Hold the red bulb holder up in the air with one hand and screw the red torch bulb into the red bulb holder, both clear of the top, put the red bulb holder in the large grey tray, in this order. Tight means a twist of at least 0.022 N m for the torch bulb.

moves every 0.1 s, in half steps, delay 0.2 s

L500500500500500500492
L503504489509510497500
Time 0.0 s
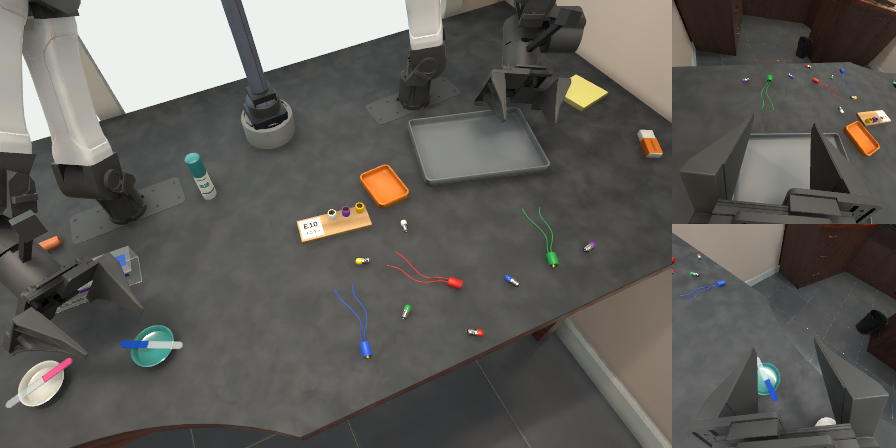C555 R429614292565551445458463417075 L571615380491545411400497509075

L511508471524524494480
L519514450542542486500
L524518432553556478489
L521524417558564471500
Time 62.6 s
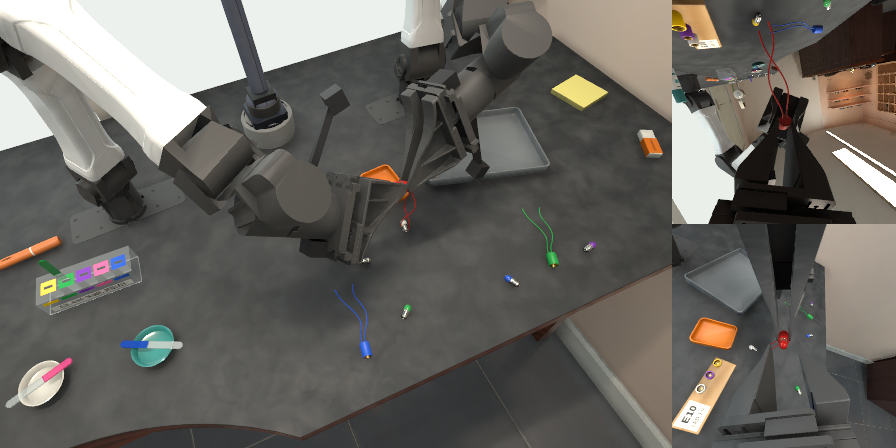C555 R515604337580554525555450433032 L515602340424521438550458424013

R463468493501500499503 L501498501500500500500
R445458485 L513506505511492503500
R436456481 L524516514527480508500
R440460482 L530520518548462513500
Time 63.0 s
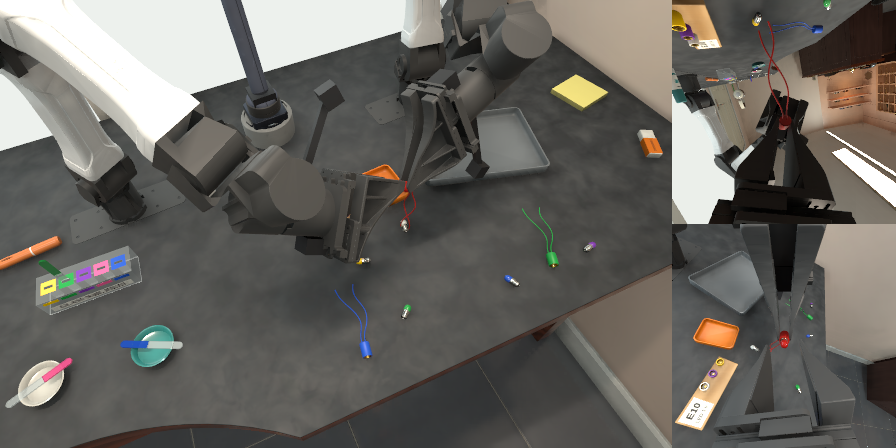C555 R512601336581553525555450433038 L516603340424521438551459424013

R450470487 L533516524562450516500
R468482495 L531512531569438518500
R482492498501500501503 L531510539569432518500
L529508549567428519500
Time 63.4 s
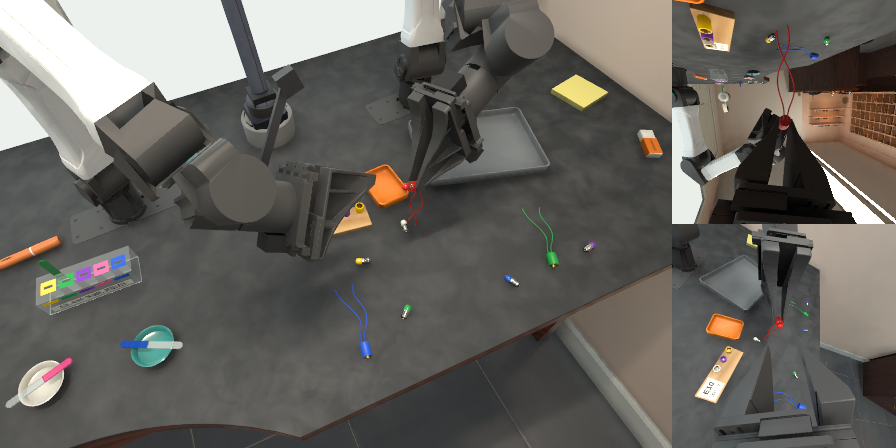C555 R503595333581553525554449433038 L520606343437535431569485429013

L531504553563426518500
L532500561560422515500
L534498566556418511500
L540496572551414507500
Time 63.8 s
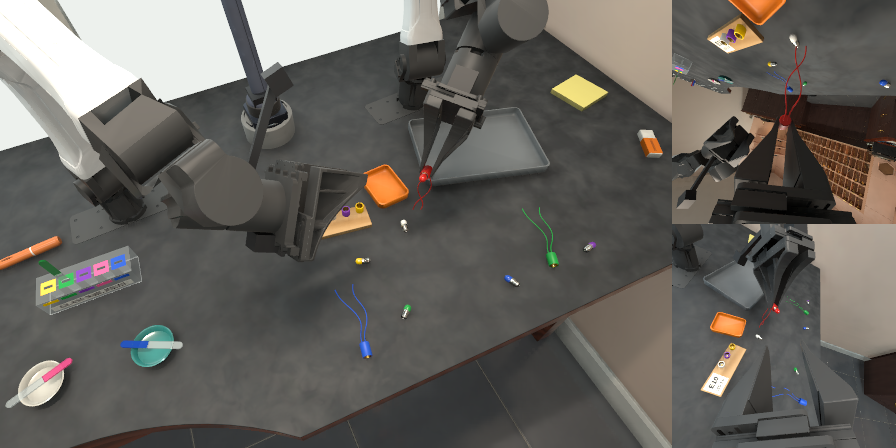C555 R502595333580554525554450433041 L525608351462558428592516464013

L544496577545412504500
L548496581540408499500
L551498584534406493500
L558496586526406487500
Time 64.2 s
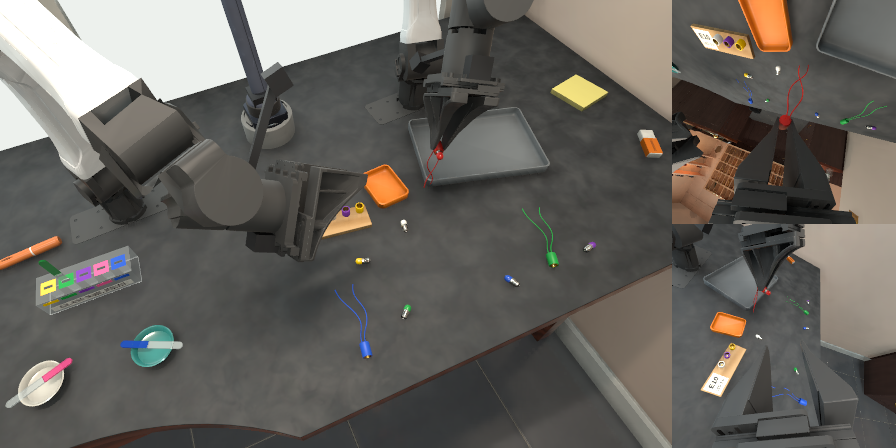C555 R502595333580554525554450433041 L532609364493578438595524520013

L565496590519406479500
L570504590509406472500
L575516589504410466500
L582550571498426466500
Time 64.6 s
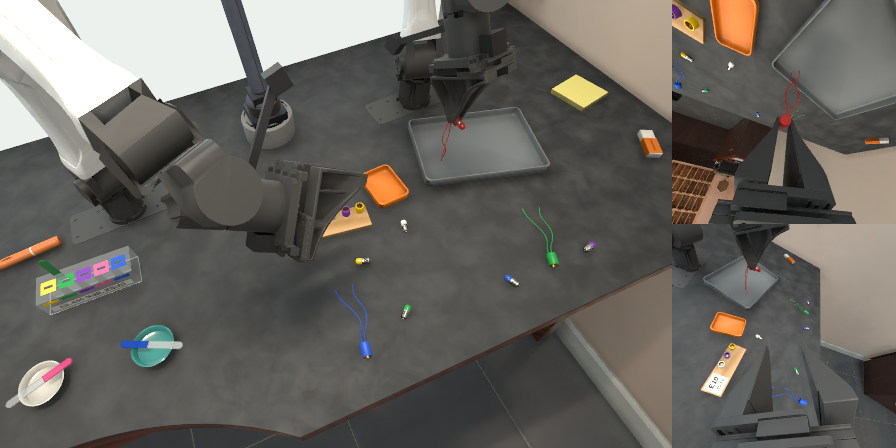C555 R502595333580554525554450433041 L542609379530586459571509570013

L587582547495446472500
L589602516496468481500
L585604492
L573586481
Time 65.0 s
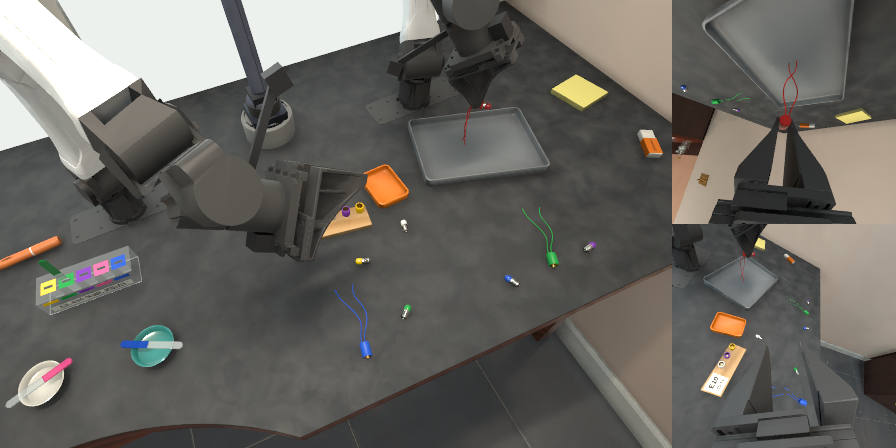C555 R502595333580554525554450433041 L556618390558578477537500593013

L554566485
L534542493
hold
hold
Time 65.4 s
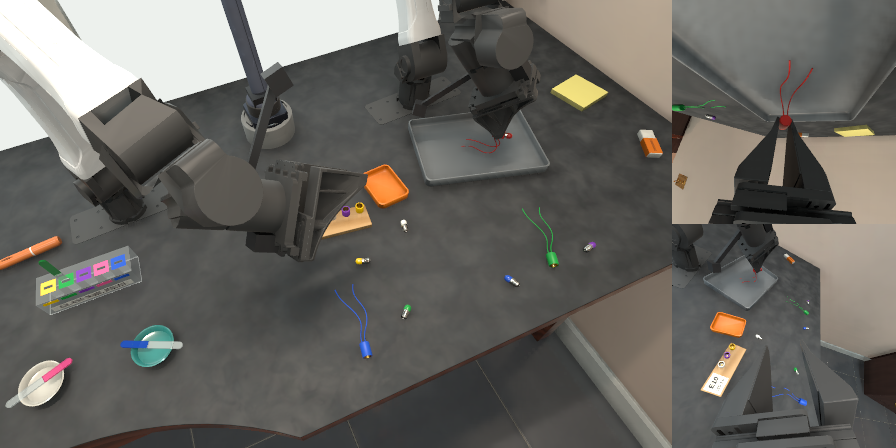C555 R502595333580554525554450433041 L568632387562576478533500594013

hold
hold
hold
L500516503
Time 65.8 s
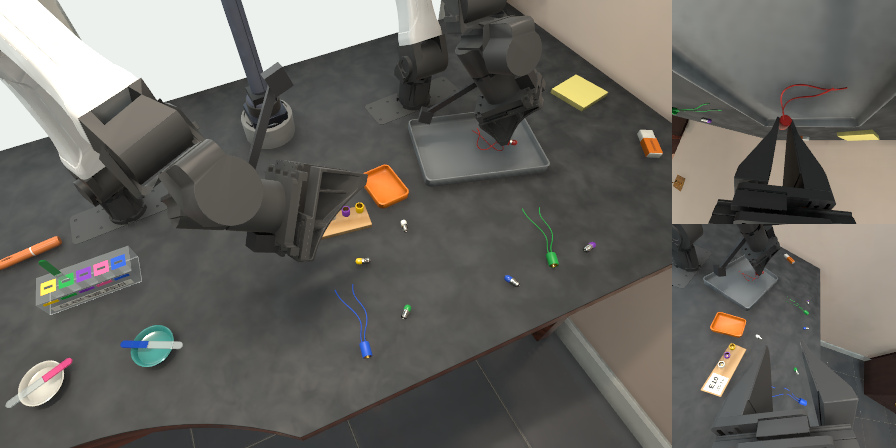C555 R502595333580554525554450433041 L569633387562576479533500594013

L499528501
L499532501
L500526500
L499520499
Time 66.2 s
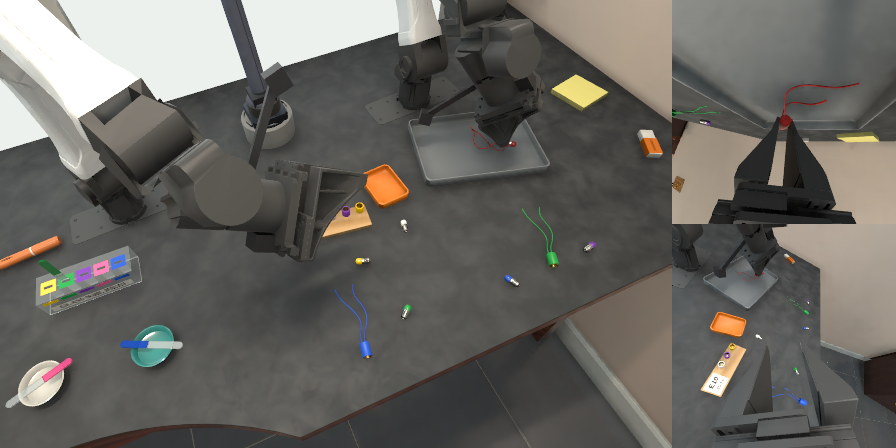C555 R502595333580554525554450433041 L569636387562576479533500595013

L500516500
hold
hold
hold
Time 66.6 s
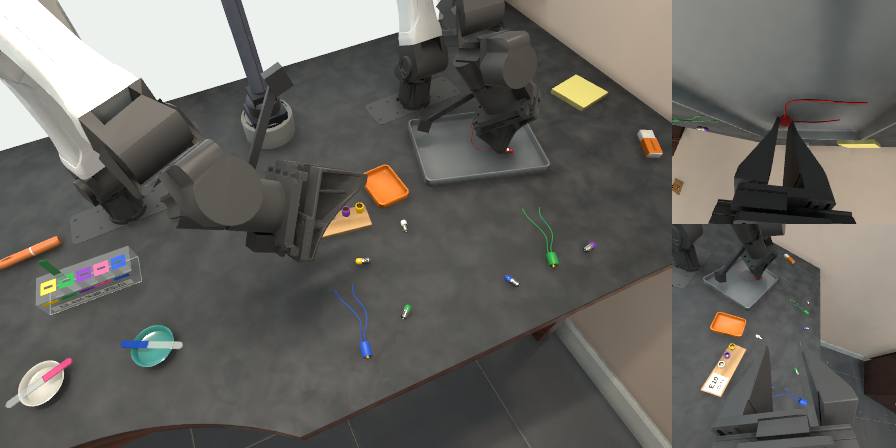C555 R502595333580554525554450433041 L569638387562576479533500595013

L497508503
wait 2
L498504504
L497500503501500501510
L497500503501500501508
hold
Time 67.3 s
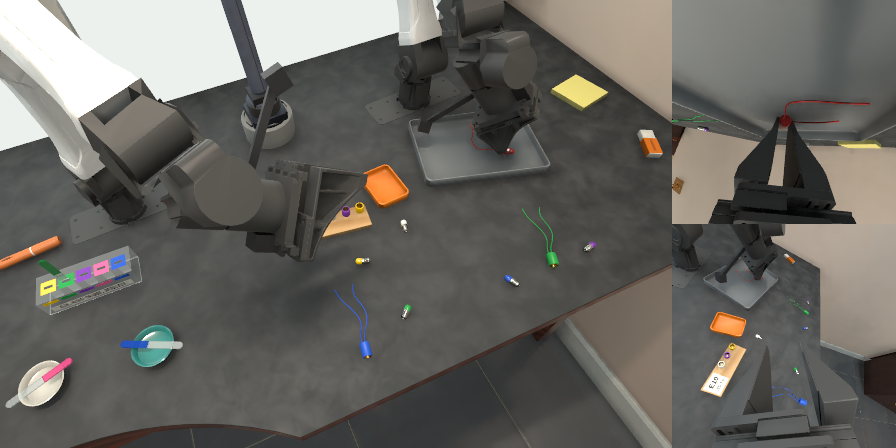C555 R502595333580554525554450433041 L569638387562575478533500594013

hold
L496496501501502501506
L494468503
L494436503500500500508
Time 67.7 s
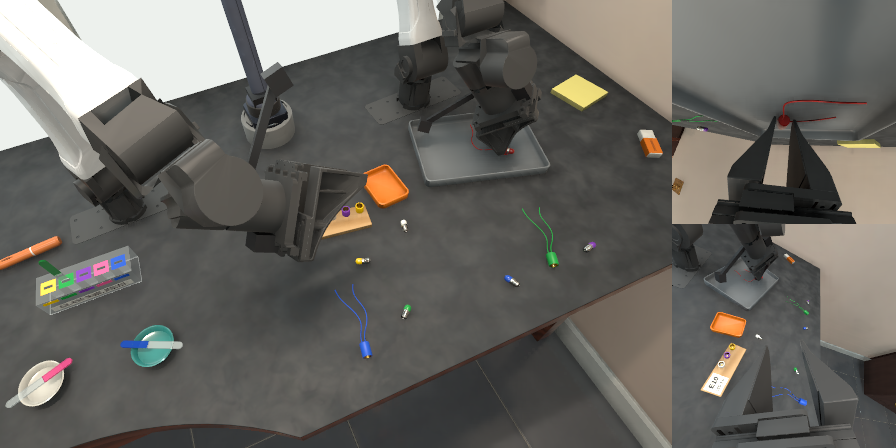C555 R502595333580554525554450433041 L569638387562576479533500594021

L491406503
L486392502499500501505
L483396508
L483410508
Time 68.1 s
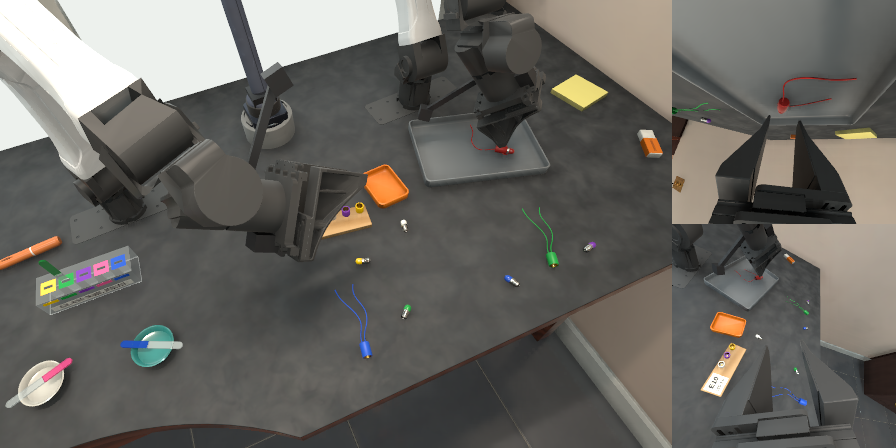C555 R502595333580554525554450433041 L568628387562576479533500594040

L488440508
hold
hold
hold
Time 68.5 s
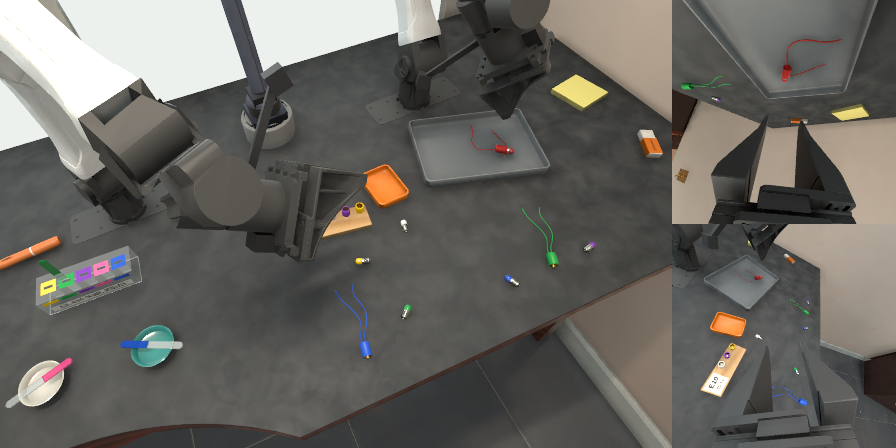C555 R502595333580554525554450433041 L565614388561577479533499594040

hold
hold
hold
hold
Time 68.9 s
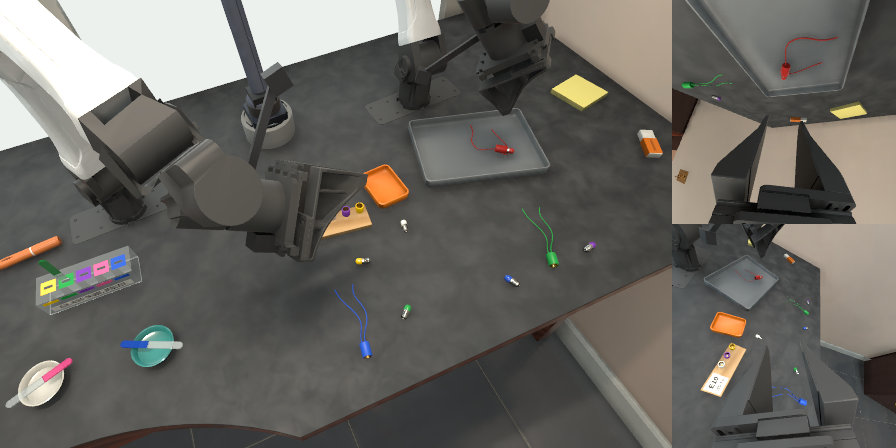C555 R502595333580554525554450433041 L565614389561577479533499594040

hold
hold
hold
hold
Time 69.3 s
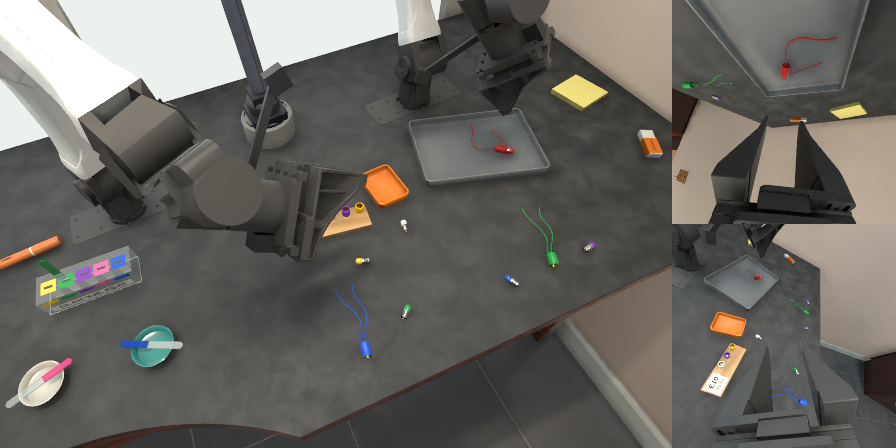C555 R502595333580554525554450433041 L565614389561577479533499594040

hold
hold
hold
hold
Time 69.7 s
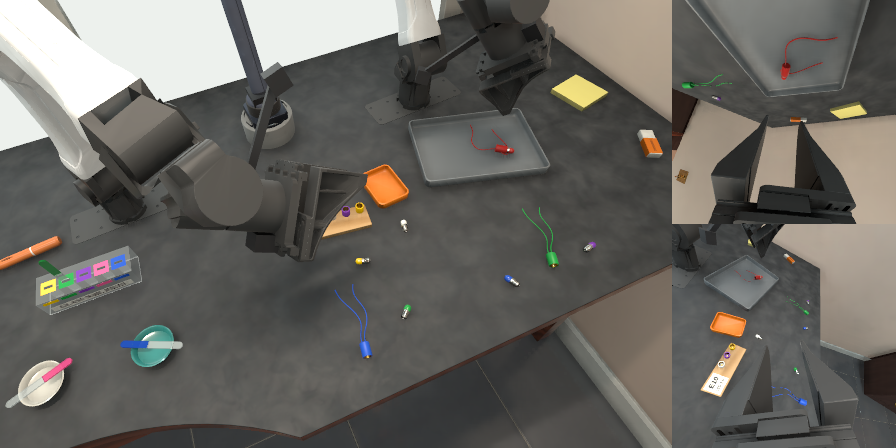C555 R502595333580554525554450433041 L565614389561577479533499594040

done
